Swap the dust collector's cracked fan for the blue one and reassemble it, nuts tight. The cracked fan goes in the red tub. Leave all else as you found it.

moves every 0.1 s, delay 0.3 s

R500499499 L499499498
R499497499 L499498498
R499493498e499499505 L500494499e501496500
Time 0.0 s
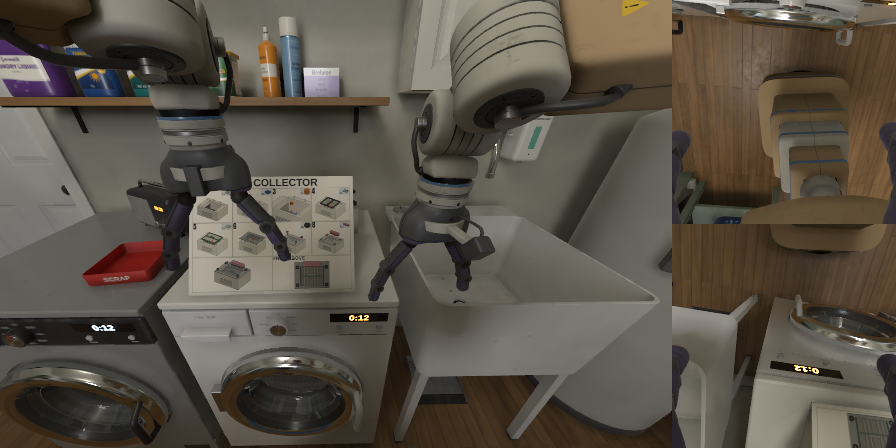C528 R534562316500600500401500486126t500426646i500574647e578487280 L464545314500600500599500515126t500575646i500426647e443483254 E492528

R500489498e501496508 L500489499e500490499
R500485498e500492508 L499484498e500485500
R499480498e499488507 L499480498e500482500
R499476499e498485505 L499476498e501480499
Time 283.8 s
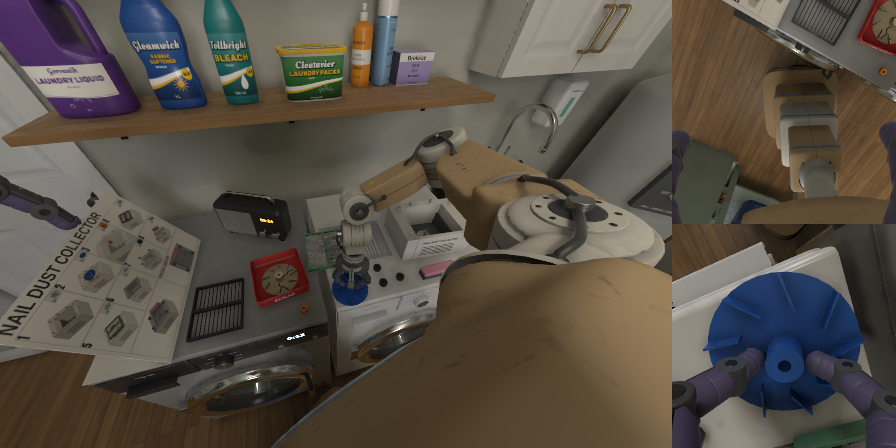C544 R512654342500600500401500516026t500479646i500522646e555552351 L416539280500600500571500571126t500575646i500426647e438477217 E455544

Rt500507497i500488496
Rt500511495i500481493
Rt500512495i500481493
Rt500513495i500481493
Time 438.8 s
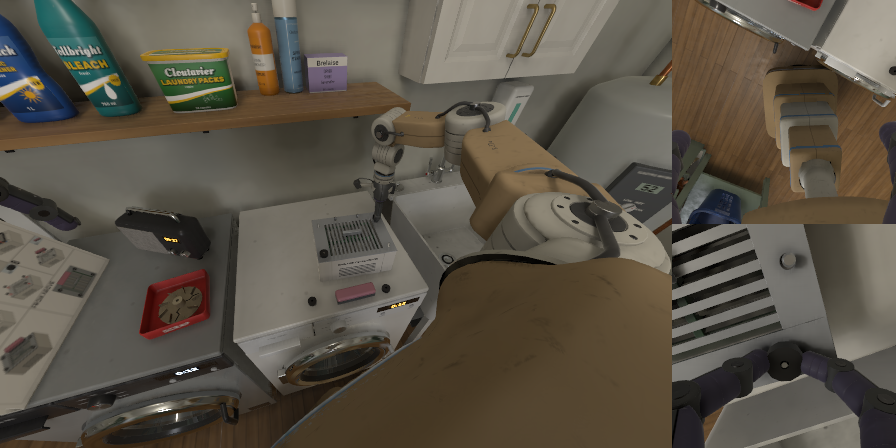C544 R536629394500600500519500598018t500483645i500517646e563541351 L416539280500600500571500571126t500575646i500426647e437477217 E455544

R500497498500533500500
R500497498500525500500
R501497498500510500500
R501497498
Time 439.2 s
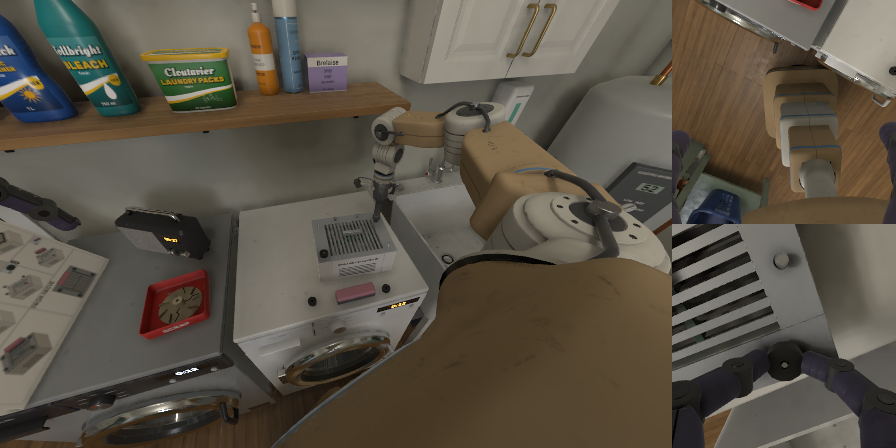C544 R536629394500600500529500596018t500483645i500517646e563541351 L416539280500600500571500571126t500575646i500426647e437477217 E455544

hold
Rt500526487i500462478
Rt500509497i500486495
Rt500499500i500501500
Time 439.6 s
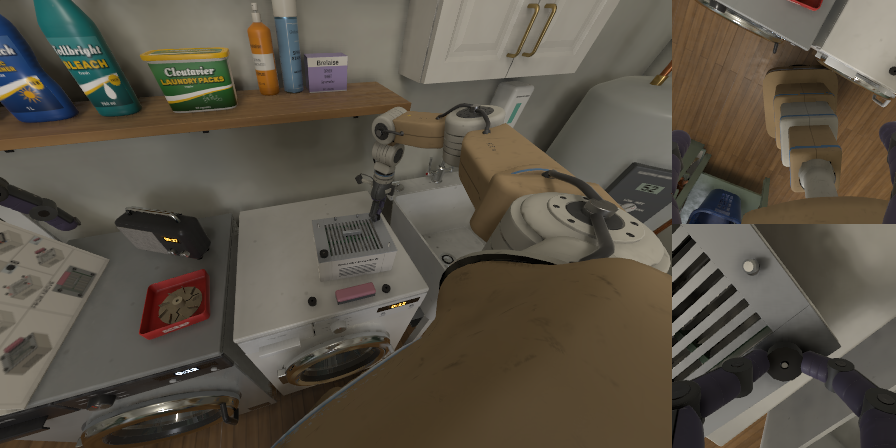C544 R536629394500600500550500587018t500483645i500517646e563542351 L416539280500600500571500571126t500575646i500426647e437477217 E455544

Rt500497500i500503500
Rt500496500i500505500
Rt500493500i500507500
Rt500493500
Rt500496500
hold
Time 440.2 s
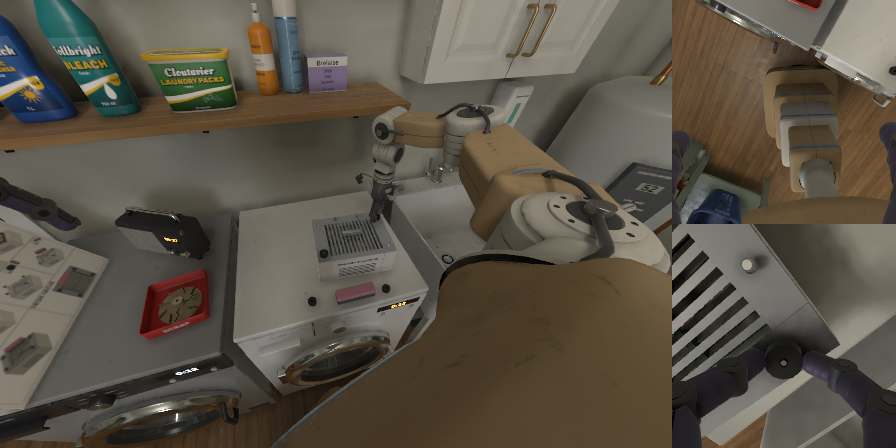C544 R536629394500600500550500587025t500479645i500520646e563542351 L416539280500600500571500571126t500575646i500426647e437477217 E455544

hold
R500496498
R500485498
R499475496500496500500e500486500
R493477489500481500500e502481500
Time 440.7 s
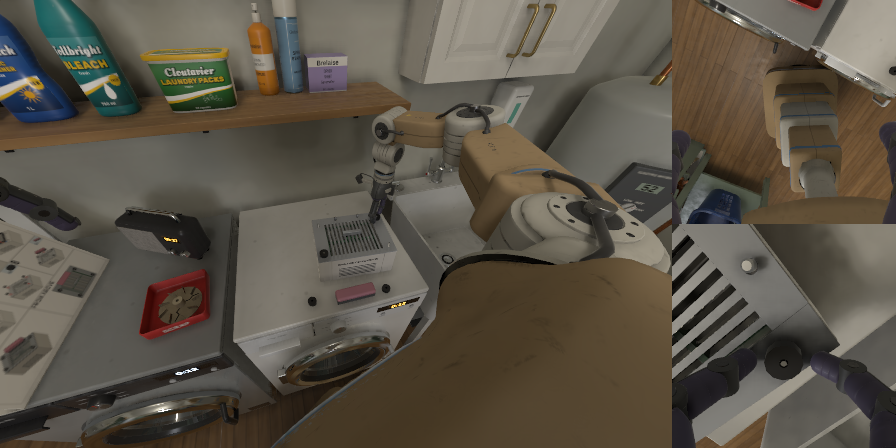C544 R536629394500600500550500586037t500473646i500526646e563542351 L416539280500600500571500571126t500575646i500426647e437477217 E455544

R486485482500465499500e500483500
R481490476500454499500e500484499
R479492473500451499500
R478493471500449500500
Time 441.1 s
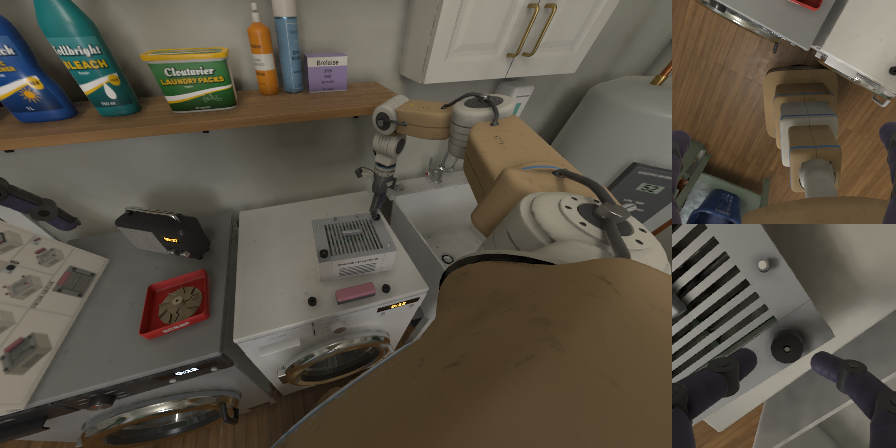C544 R535622393499600500540500592037t500473646i500526646e565536351 L416539280500600500571500571126t500575646i500426647e437477217 E455544

R478493471499449500500
R478493471499450500500
R476494470499449500500e488492502
R476494469499448499500e486490502
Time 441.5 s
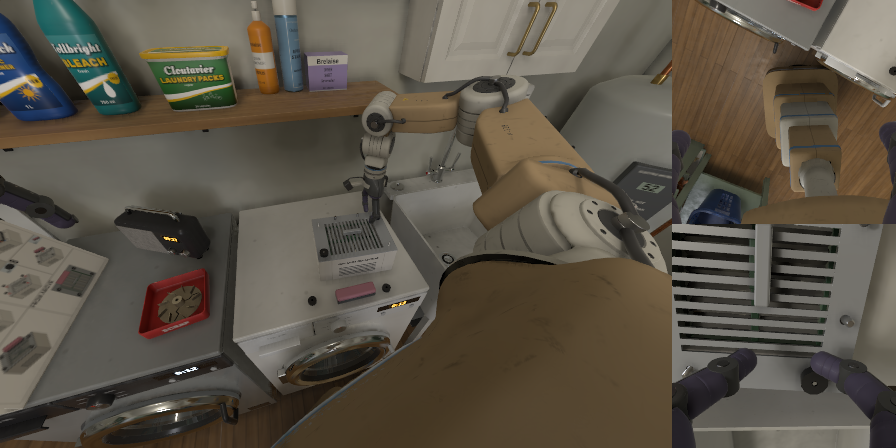C544 R526618382500600501468499595037t500473646i500526646e566531350 L416538280500600500571500571126t500575646i500426647e438477217 E455544

R475494469500448499500e483491502
R475495469500448500500e482492501
R475494469499448500500e479492501
R476495469499450500500
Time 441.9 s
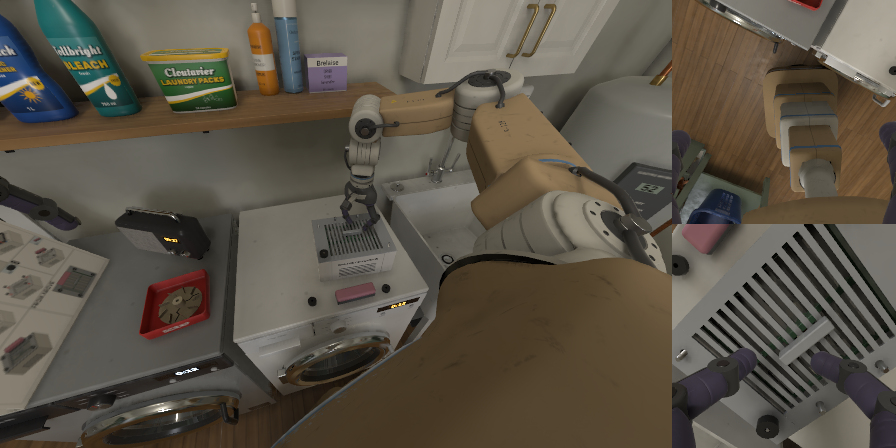C544 R516617370500600501412500547037t500473646i500526646e562528351 L416539280500600500571500571126t500575646i500426647e437477217 E455544

R475496468499449500500
R474497467499448500500
R474499467500450500500
R473504466500448500500e464495496
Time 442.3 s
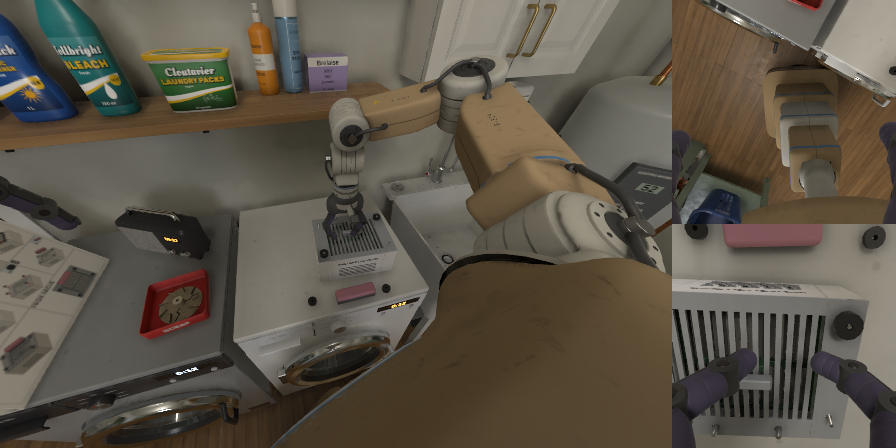C544 R505615358500600501404501472037t500473646i500526646e554525351 L416539280500600500571500571126t500575646i500426647e437477217 E455544

R473511466499449500500e464501496
R476525469499456500500e465515497
R480539473500464500500
R485548481500475500500
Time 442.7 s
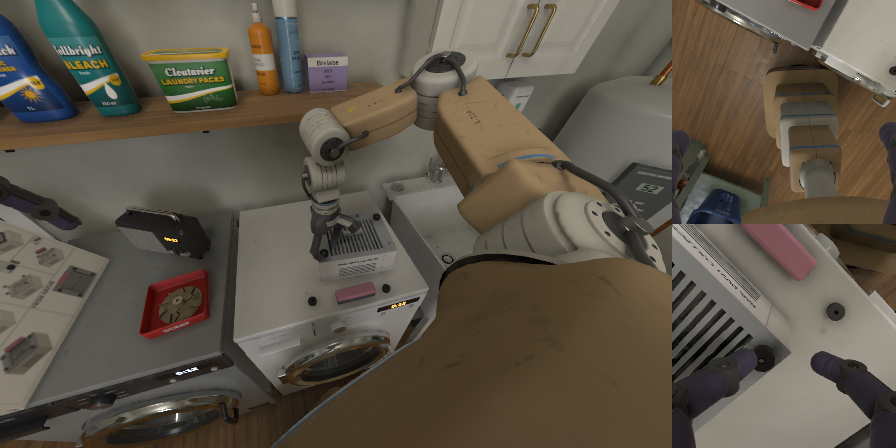C544 R494616344500600501452501412037t500473646i500526646e541523350 L416539280500600500571500571126t500575646i500426647e438477217 E455544

R490551487500484501500
R494545491500490501500
R497536494501494501500
R499520497
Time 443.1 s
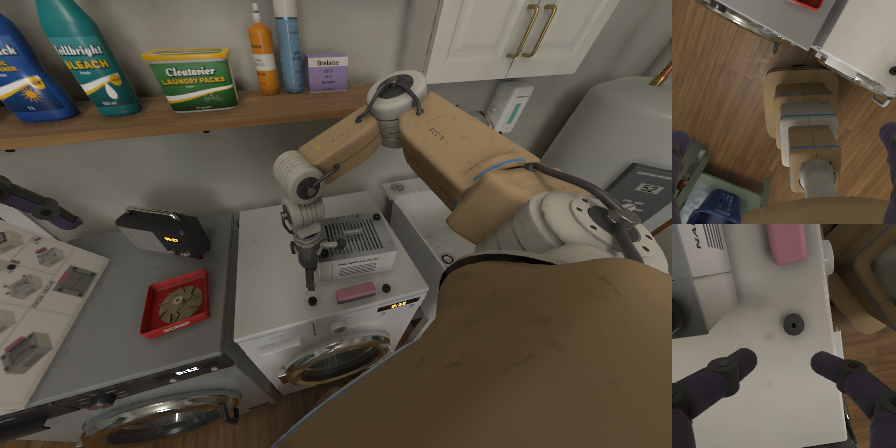C544 R485631333501600500505500400037t500473646i500526646e526532349 L416539280500600500571500571126t500575646i500426647e438477218 E455544

hold
hold
hold
R500498499500500500500
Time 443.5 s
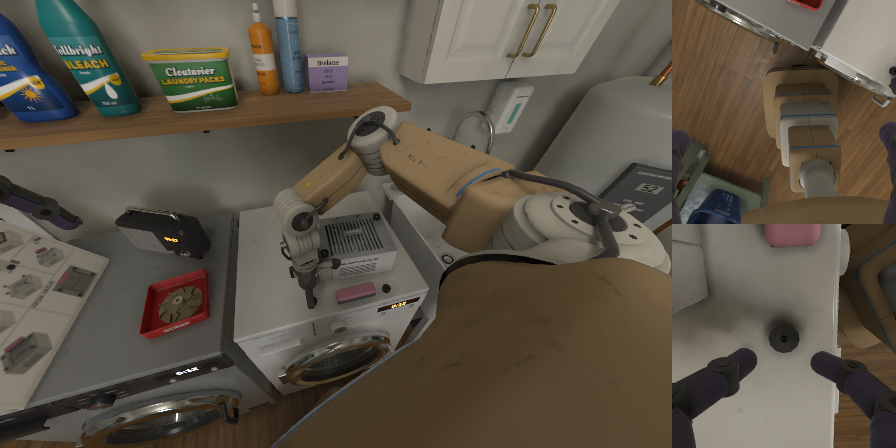C544 R483647330501600500516500401037t500473646i500526646e521543347 L416539280500600500571500571126t500575646i500426647e438477217 E455544

hold
hold
R500499498
hold
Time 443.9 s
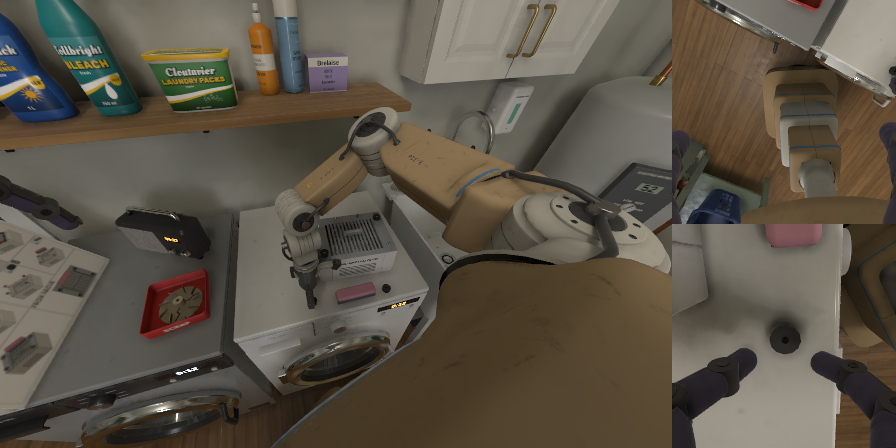C544 R483647331500600500515500401037t500473646i500526646e521543347 L416539280500600500571500571126t500575646i500426647e438477217 E455544

hold
R500499499
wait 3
R502508498
R503518498500500501500
R502519498
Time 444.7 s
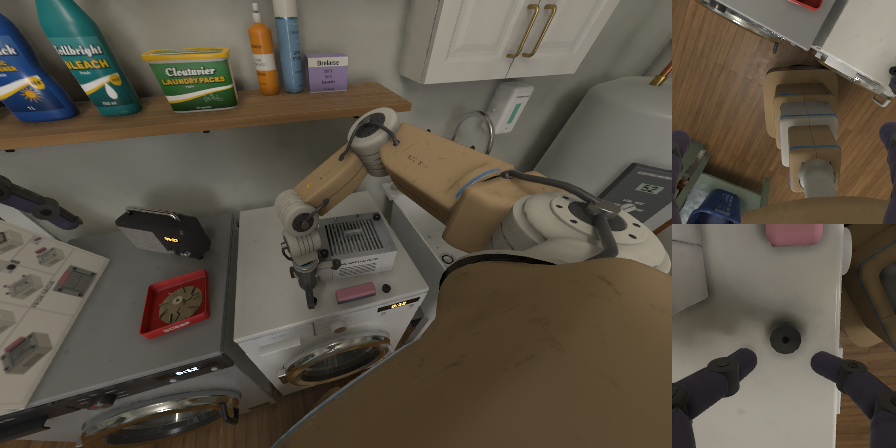C544 R483647331500600500515500401037t500473646i500526646e521543347 L416539280500600500571500571126t500575646i500426647e438477217 E455544

R501516499
R501508499
hold
hold
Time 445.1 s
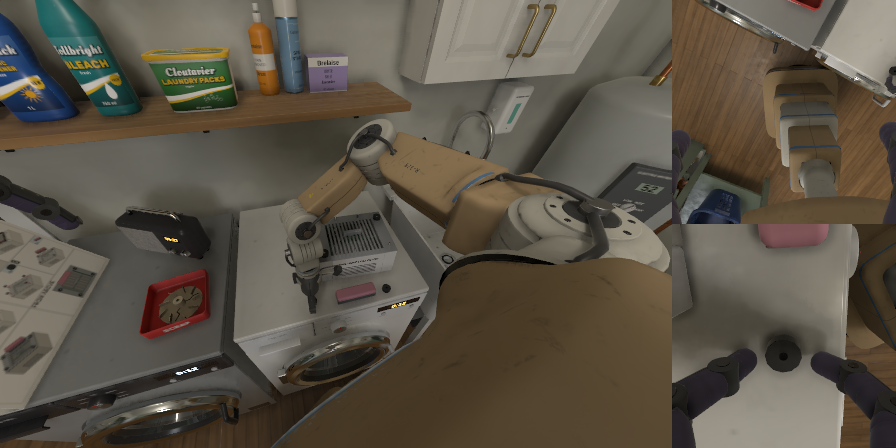C544 R484655330500600500516500401037t500473646i500526646e521548346 L416539280500600500571500571126t500575646i500426647e438477217 E455544

hold
R500499499
Rt500504500i500496500
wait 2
Rt500504500i500496500
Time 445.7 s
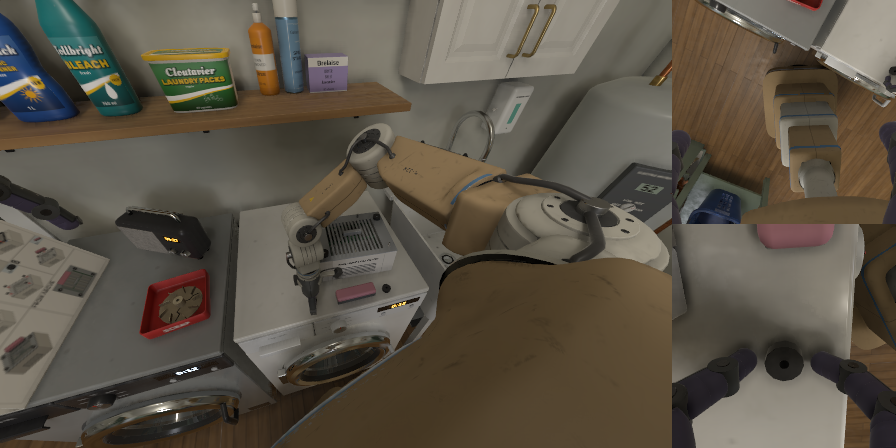C544 R484656330500600500515500401036t500473646i500526646e521549346 L416539280500600500571500571126t500575646i500426647e438477217 E455544

Ri500496500
Rt500504500
Rt500504500i500496500
Rt500503499i500494498
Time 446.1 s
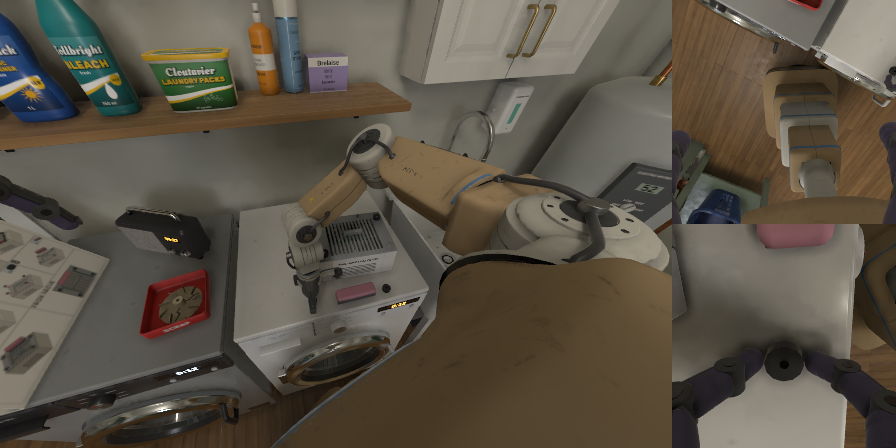C544 R484656330500600500515500401027t500478646i500522646e521550346 L416539280500600500571500571126t500575646i500426647e438477217 E455544

Rt500507497i500487495
Rt500511495i500481492
Ri500482493
Rt500512496
Ri500483494
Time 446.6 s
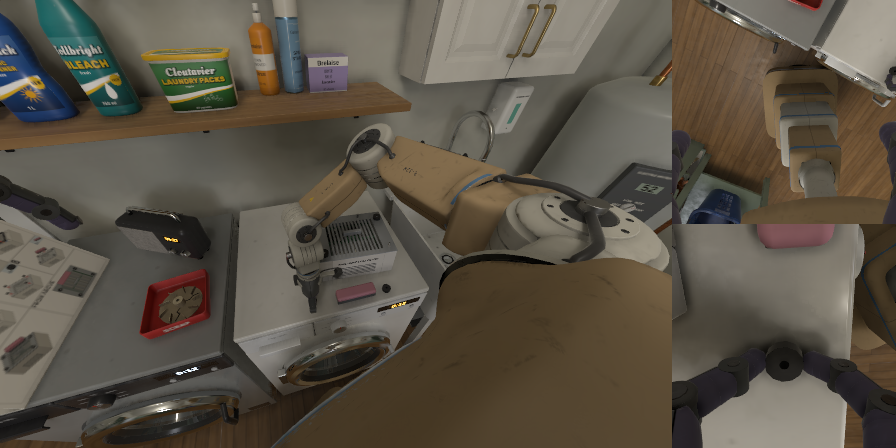C544 R484656330500600500516500401022t500480645i500519646e521549346 L416539280500600500571500571126t500575646i500426647e438477217 E455544

hold
hold
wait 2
R500498499
hold
